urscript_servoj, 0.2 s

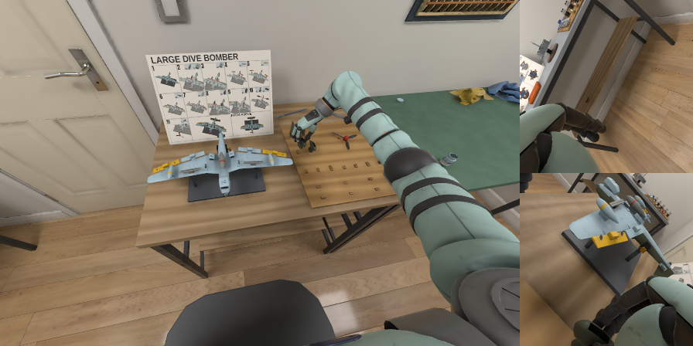R joints 63 43 -26 54 128 -114 -40, 590 -259 895, -1 0 -100, -3 100 0, 9, tips 12 27 105, 20 48 106, 6 49 105. L joints -67 67 50 138 80 -109 129, 147 555 903, -21 -1 -98, -15 -99 5, 81, tips 13 10 103, 18 -89 104, 3 -90 105. Torso joints 223. Base. Camera 148 -14 1338, 59 -13 -80, -18 -98 3
servoj([1.1011, 0.7451, -0.4549, 0.9397, 2.2306, -1.9870, -0.7023]) # right
rq_move(227) # right
set_thumb([0.012, 0.027, 0.105]) # right
set_index([0.020, 0.048, 0.106]) # right
set_middle([0.006, 0.049, 0.105]) # right
servoj([-1.1647, 1.1667, 0.8771, 2.4114, 1.4036, -1.8992, 2.2586]) # left
rq_move(0) # left
set_thumb([0.013, 0.010, 0.103]) # left
set_index([0.018, -0.089, 0.104]) # left
set_middle([0.003, -0.090, 0.105]) # left
set_torso([0.223])
set_base([0.000, 0.000, 0.0000])

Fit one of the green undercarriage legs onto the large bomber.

servoj([1.1265, 0.7817, -0.4626, 1.0029, 2.2797, -2.0131, -0.6097]) # right
rq_move(255) # right
set_thumb([0.014, 0.039, 0.101]) # right
set_index([0.019, 0.041, 0.103]) # right
set_middle([0.005, 0.045, 0.103]) # right
servoj([-1.1650, 1.1653, 0.8773, 2.4117, 1.4028, -1.8986, 2.2576]) # left
